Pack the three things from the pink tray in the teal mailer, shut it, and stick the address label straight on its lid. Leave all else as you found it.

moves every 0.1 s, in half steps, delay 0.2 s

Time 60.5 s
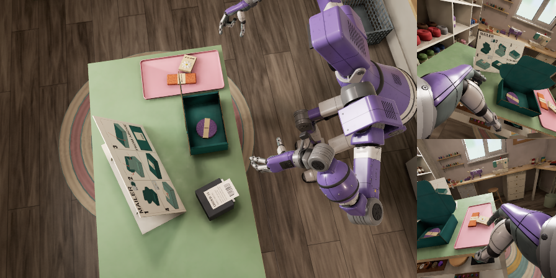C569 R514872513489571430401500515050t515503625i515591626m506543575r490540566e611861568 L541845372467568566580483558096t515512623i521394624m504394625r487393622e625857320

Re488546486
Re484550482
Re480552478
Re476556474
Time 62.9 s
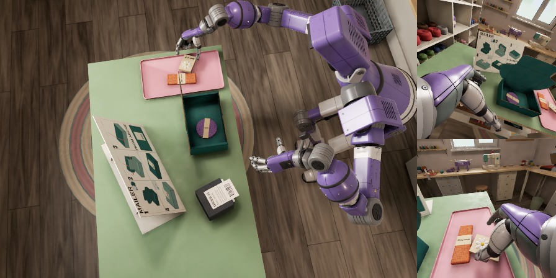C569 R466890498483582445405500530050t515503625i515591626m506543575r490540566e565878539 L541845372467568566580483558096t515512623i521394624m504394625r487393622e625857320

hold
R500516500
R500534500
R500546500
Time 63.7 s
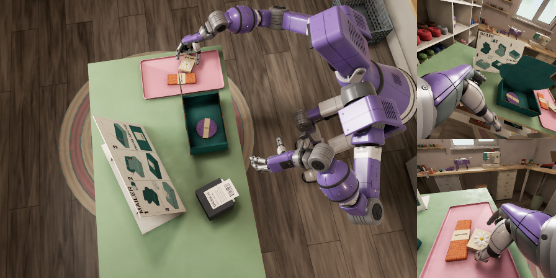C569 R466900497483582445405500530050t515503625i515591626m506543575r490540566e567882539 L541845372467568566580483558096t515512623i521394624m504394625r487393622e625857320

R500524500
R500514500
hold
hold
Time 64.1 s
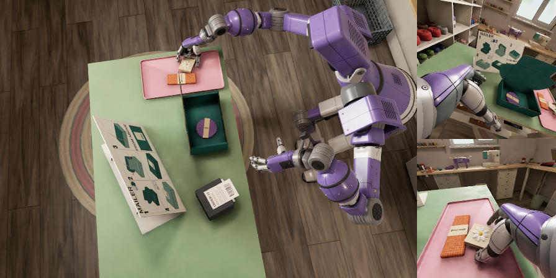C569 R466905497483582445405500530050t515503625i515591626m506543575r490540566e568884538 L541845372467568566580483558096t515512623i521394624m504394625r487393622e625857320

R500500500
Rt500502500i500498500
Rt500508500i500492500
Rt500511500i500489500
Rt500511500i500489500
Rt500502500i500498500m500500499
Rt501508499i501492499m500500497r500500498
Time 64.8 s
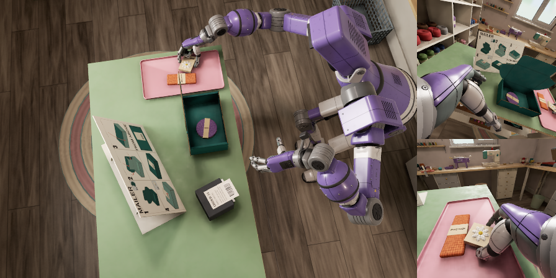C569 R466905497483582445405500530037t515511625i515582626m506543575r490540566e568884538 L541845372467568566580483558096t515512623i521394624m504394625r487393622e625857320

Rt501516498i501484498r500500497
Rt501519497i501481497m500500497r500500497
Rt501521497i502479497m500500497r500500497
Rt501521497i502478497m500500497r500500497
R500498500m500500497r500500497
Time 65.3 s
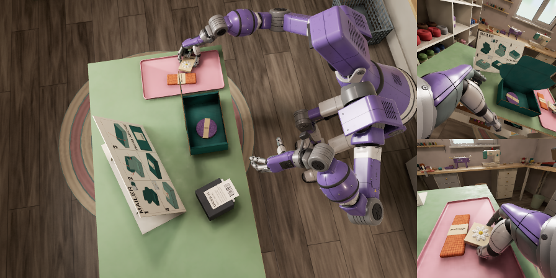C569 R466905497483582445405500530034t515513624i515581625m506543571r490540563e568884538 L541845372467568566580483558096t515512623i521394624m504394625r487393622e625857320

R500484500m500500497r500500497
R500470498
R504458490i502479496m500500497r500501497
R510452478
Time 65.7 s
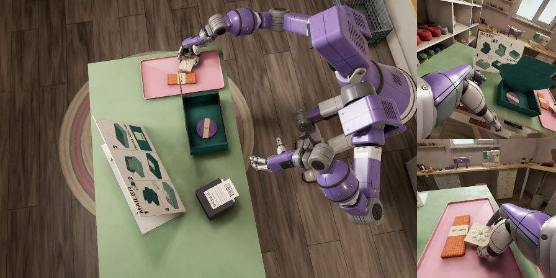C569 R466902497482582445405500530034t515513624i515580626m506544567r490540559e567883538 L541845372467568566580483558096t515512623i521394624m504394625r487393622e625857320

R518448456500494500500m500500497
R528444434500486500500i502480497m500501498r500501499
R533444418500480500500
R535452412500476498500e476486484
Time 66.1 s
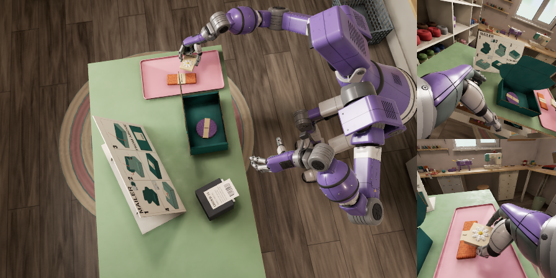C569 R470890488485582445403499526034t515513624i515580625m506544564r490542557e565881537 L541845372467568566580483558096t515512623i521394624m504394625r487393622e625857320

R537460406500472500500
R537466400500470500500r500501499
R533476398500470500500
R531484396500470500500
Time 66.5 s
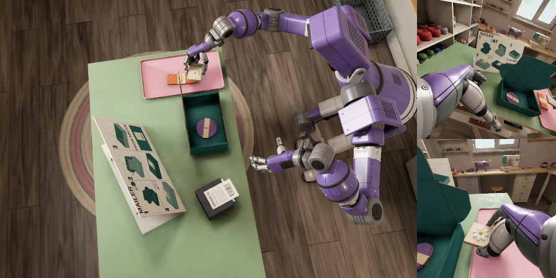C569 R477882471494582443400499510034t515513624i515580626m506544563r490542556e561879534 L541845372467568566580483558096t515512623i521394624m504394625r487393622e625857320

R529494394498474498500
R525498396498478498500
R519502392500484500500
R513504392
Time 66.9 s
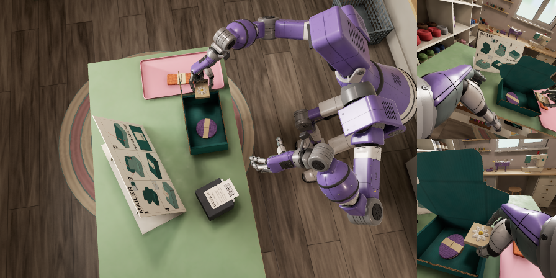C569 R484880449506582443401500490034t515513624i515580626m506544563r490543555e555879524 L541845372467568566580483558096t515512623i521394624m504394625r487393622e625857320

R509504398500498500500
R505504410
R503502430
R500502454e492494470
